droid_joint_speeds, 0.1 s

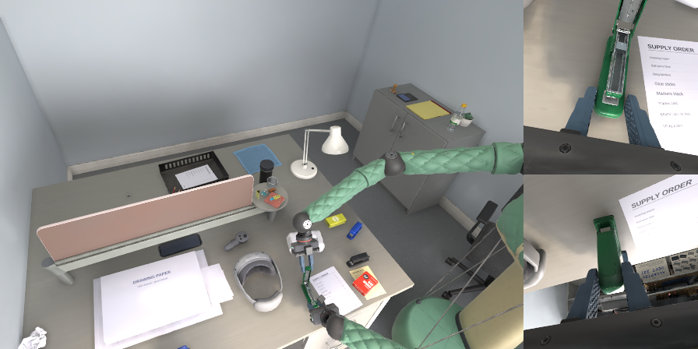R joints 71 15 -90 52 115 -67 -85, 941 39 114, -20 55 -81, -94 -35 0, 28. L joints 59 38 -88 72 119 -32 114, 899 150 18, 25 -70 -67, -94 -34 1, 35. Torso joints 794. Base. Camera 1187 808 1345, -1 -74 -68, -100 -5 7

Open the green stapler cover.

[-0.09, -0.01, 0.10, -0.29, -0.01, -0.11, -0.27, 0.78, 0.00, 0.01, 0.00, 0.01, 0.00, 0.00, 0.00, 0.77, 0.001, 0.000, 0.000, 0.00]
